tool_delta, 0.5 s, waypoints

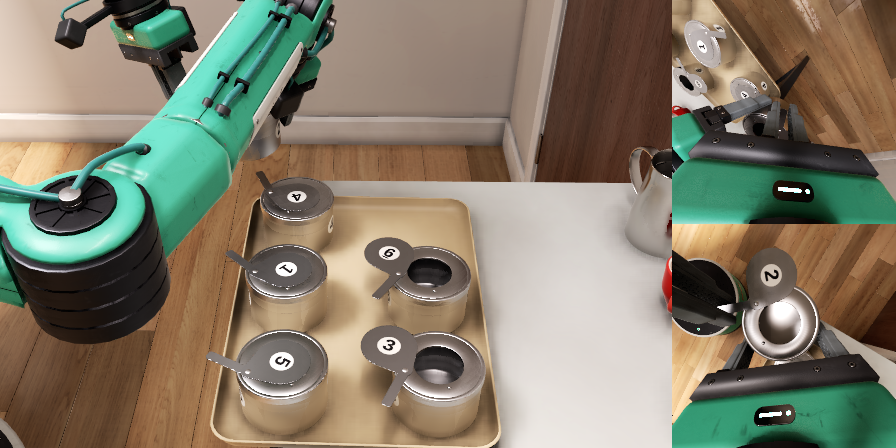R -103 538 856, -26 90 34, 78 -1 63, 85. L -180 510 852, 31 94 -12, -59 29 75, 12. Camera 663, 0 63 78, 100 0 0

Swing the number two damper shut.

R500500499500500500492 L494519496500500569500
